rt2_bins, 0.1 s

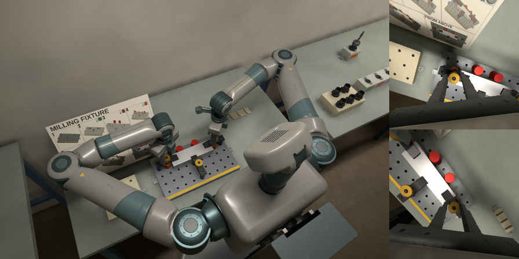R 417 -98 103, 0 0 -100, 65 -76 0, 40. L 437 141 103, 0 0 -100, 40 -91 0, 40. Base. Camera -58 341 1136, 45 -31 -83, -51 -86 4

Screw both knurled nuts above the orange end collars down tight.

0 128 128 128 128 128 170 175 128 128 128 128 128 170 175 128 128 128
